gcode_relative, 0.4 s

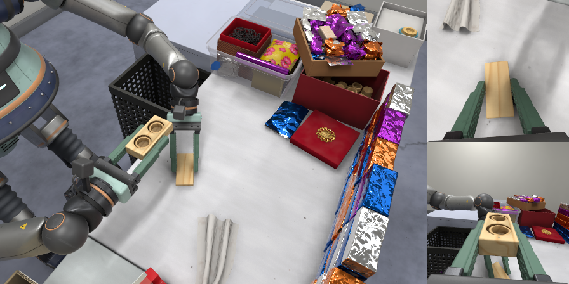R 506 58 938, 1 100 0, 100 -1 0, 44. L 530 131 755, 31 -53 -79, -86 -50 0, 43. Camera 791 -244 1440, -27 55 -79, 88 48 4

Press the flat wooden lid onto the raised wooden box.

T1 G91 G1 X0.0 Y0.0 Z0.0 A0.0 B0.0 C0.0 S34.0
T2 G91 G1 X-5.8 Y9.8 Z54.5 A0.0 B0.0 C-6.7 S33.0
